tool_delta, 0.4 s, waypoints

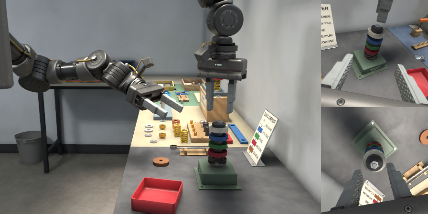R 149 190 798, 0 100 0, -87 0 50, 40. L 30 220 880, 76 37 -54, -58 0 -82, 70. Base. Camera 384, 0 23 97, 100 -1 0

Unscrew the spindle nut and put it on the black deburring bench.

R501501529501500501486 L500500500500500500500
